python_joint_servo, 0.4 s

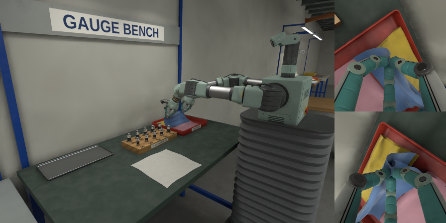R joints 93 12 -106 58 -123 68 35, 751 -95 958, 53 0 -85, -85 0 -53, 4, tips 0 -8 146, 8 7 147, -9 7 147. L joints 94 13 -106 59 -123 67 36, 750 102 959, 53 -1 -85, 85 0 53, 3, tips 0 8 146, 9 -7 147, -8 -7 147. Torso joints 373. Base. Camera -192 1156 1372, 64 -72 -26, -75 -67 0
right.servo_j([1.630, 0.211, -1.848, 1.008, -2.153, 1.181, 0.617])
right.gripper.move(0.004)
right.move_thumb(0.000, -0.008, 0.146)
right.move_index(0.008, 0.007, 0.147)
right.move_middle(-0.009, 0.007, 0.147)
left.servo_j([1.635, 0.231, -1.854, 1.028, -2.144, 1.169, 0.623])
left.gripper.move(0.003)
left.move_thumb(0.000, 0.008, 0.146)
left.move_index(0.009, -0.007, 0.147)
left.move_middle(-0.008, -0.007, 0.147)
torso.move(0.373)
base.move(0.000, 0.000, 0.000)

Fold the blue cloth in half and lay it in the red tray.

right.servo_j([1.580, 0.180, -1.841, 0.923, -2.179, 1.109, 0.622])
right.gripper.move(0.000)
right.move_thumb(0.000, -0.002, 0.144)
right.move_index(0.009, 0.005, 0.146)
right.move_middle(-0.009, 0.005, 0.147)
left.servo_j([1.584, 0.202, -1.844, 0.942, -2.167, 1.096, 0.627])
left.gripper.move(0.000)
left.move_thumb(0.000, 0.002, 0.143)
left.move_index(0.009, -0.005, 0.147)
left.move_middle(-0.008, -0.005, 0.147)
